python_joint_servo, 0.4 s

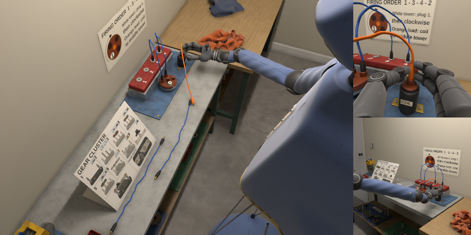R joints 25 29 -12 51 -33 31 105, 1007 -429 910, 85 53 0, 53 -85 5, 6, tips 0 -16 176, 15 12 178, -15 14 178. Torso joints 923. Base. Camera 3 592 2148, 43 -41 -80, -69 -72 -1
arm.servo_j([0.432, 0.514, -0.202, 0.897, -0.573, 0.542, 1.827])
arm.gripper.move(0.006)
arm.move_thumb(0.000, -0.016, 0.176)
arm.move_index(0.015, 0.012, 0.178)
arm.move_middle(-0.015, 0.014, 0.178)
torso.move(0.923)
base.move(0.000, 0.000, 0.000)

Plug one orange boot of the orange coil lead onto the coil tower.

arm.servo_j([0.435, 0.513, -0.203, 0.893, -0.574, 0.541, 1.828])
arm.gripper.move(0.022)
arm.move_thumb(0.000, -0.024, 0.177)
arm.move_index(0.015, 0.022, 0.178)
arm.move_middle(-0.015, 0.022, 0.179)
